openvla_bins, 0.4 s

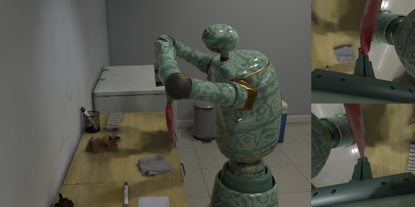R 58 -87 1685, 10 94 33, -99 10 1, 2. L 64 -17 1489, 12 94 32, 99 -12 -1, 2. Base. Camera 1482, -3 -94 -33

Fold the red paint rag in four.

161 130 130 127 129 123 5 161 130 130 128 129 123 2 128 128 128
